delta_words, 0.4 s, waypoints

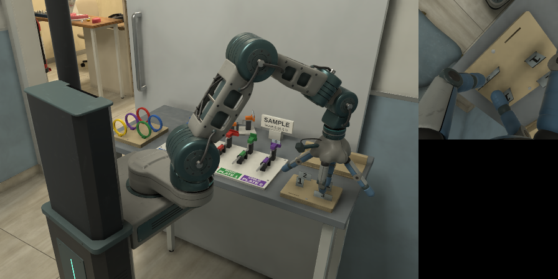R 343 617 931, 0 100 0, 51 0 86, 19, tips 0 -19 158, 124 0 138, 0 19 158, -124 0 138. Base. Camera 682, 0 45 89, 100 -1 0

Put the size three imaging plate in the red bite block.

R down 26t500499500i500500500m500500500r500500500 B500500500
